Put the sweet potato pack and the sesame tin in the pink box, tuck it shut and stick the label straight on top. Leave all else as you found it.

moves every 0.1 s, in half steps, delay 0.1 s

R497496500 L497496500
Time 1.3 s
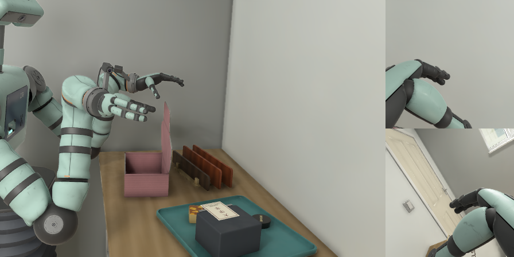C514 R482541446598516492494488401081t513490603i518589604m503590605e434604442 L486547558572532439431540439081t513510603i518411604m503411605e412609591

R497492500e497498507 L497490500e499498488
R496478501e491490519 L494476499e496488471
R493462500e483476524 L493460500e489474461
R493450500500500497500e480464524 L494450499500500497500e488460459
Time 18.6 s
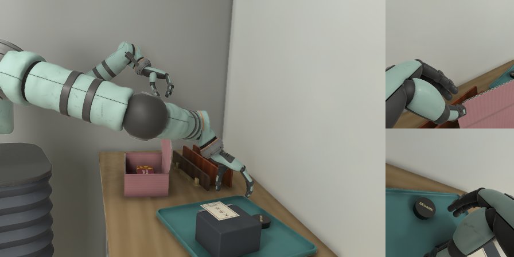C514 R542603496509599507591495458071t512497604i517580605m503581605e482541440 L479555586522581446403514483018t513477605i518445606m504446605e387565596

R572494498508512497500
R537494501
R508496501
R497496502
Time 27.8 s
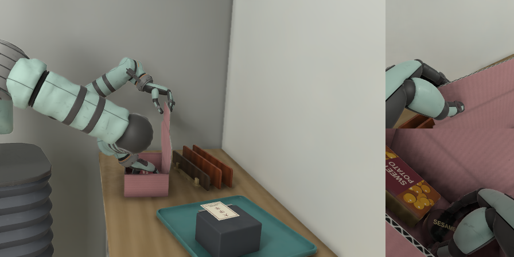C514 R472625545502599515597494523049t513508605i518570606m504569605e472559465 L482568577522581445403515483007t513470605i518451606m504451606e386573589

Lt500494499m500505499
L499498498502500496500t501489496i499508496m500503498
L493498497504500482500t502479490i498514493m500505496
L488500496506500467500t504470484i498518490m501507495
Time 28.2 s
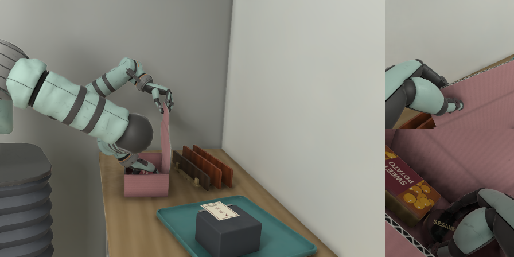C514 R472625545502599515597494523049t513508605i518570606m504569605e472559465 L482568577523581446403516484000t513468605i518456606m503456605e386573589

L485504496508500453500t504470484
L483508497508500443500t504469484i500520490m500508497e453566440
L487512495509500440500t503471485m500509496e450558447
L492518496510500439500t502472485i498522489e451542461
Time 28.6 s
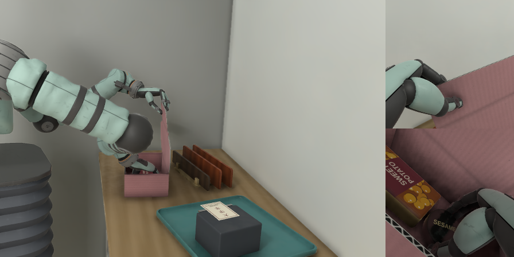C514 R472625545502599515597494523049t513508605i518570606m504569605e472559465 L479569577548572450414548486000t514465604i518455606m504457604e377585581

L498526497510500439500e458530471
L502536496509500440500e474524467
L503544498508498443500e497522448
L507546500508498443500e522516438
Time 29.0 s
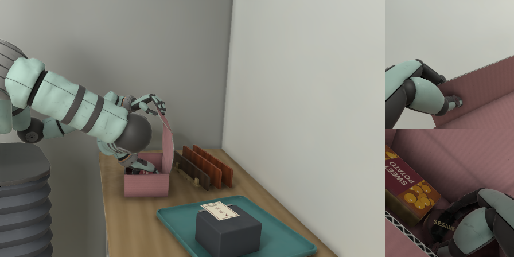C514 R471625544502599515597494523049t513509605i518570606m504569605e472559466 L479572577576546454445583492000t515464604i518454606m506455605e368592574

L513542501509498444500e548500444
L516538501509498450500m498513494
L524536503505500462500
L531530505504500475500
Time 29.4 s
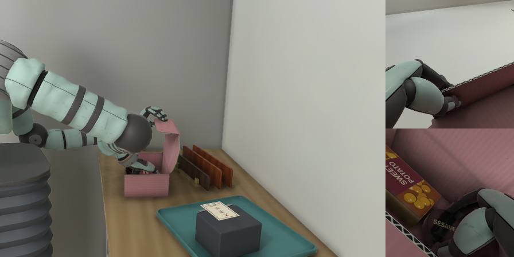C514 R472625544502599515597494523049t513508605i518570606m504569605e472559466 L482580577590510457487599498000t513464604i518455606m504453606e381590563

L526524506502500489500t506472485i498521490m502515493
L516516506
L494502502500500510500
L474488499498500521500m504516491
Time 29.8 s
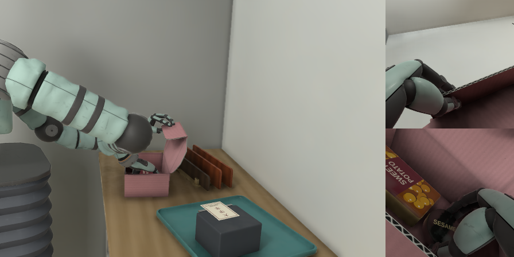C514 R472625544502599515597494523049t513508605i518570606m504569605e472559466 L487582578590503457496600499000t511465604i518456606m500453607e386587564

L463474497495500535500
L460466496494500546500e411536524
L470466496491500546500t505471484m501513493e420516559
L483472497492500540500
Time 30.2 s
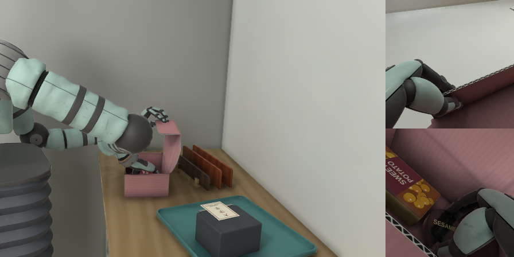C514 R472625544502599515597494523049t513508605i518570606m504569605e472559466 L480578577587522457474596497000t513466605i518456606m504455605e373594565

L492484499495500523500
hold
L499498498500500503500
hold
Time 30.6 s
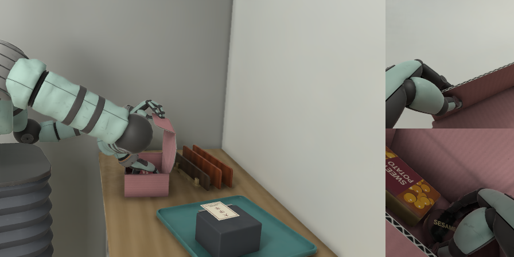C514 R472625545502599515597494523049t513508605i518570606m504569605e472559465 L478575577582536456456590493000t513466605i518457606m504455605e365593576

L499498498500500500500
Rt500509499i500493499m500497500 Lt504477489i498515493m500508496
R499500498t500503500i500498500m500499500 L497498500t501492497i499505498m500503499
R499498498t500499500i500501500m500501500 Lt500501500i500499500m500499500
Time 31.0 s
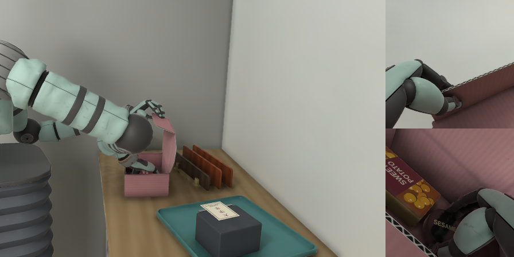C514 R472625545502599515597494523050t513508605i518570605m504569605e472559465 L478574577582537456456589493000t514466605i518456606m505455605e364593576

Rt500499500i500501500 L497498500t500501500i500499500m500499500
Rt500498500i500502500m500502500 Lt500501500i500498500m500498500
Rt500498500i500502500m500503500 Lt500502500i500498500m500498500
R499494498t500494500i500506500m500507500 Lt500505499i500493499m500495499
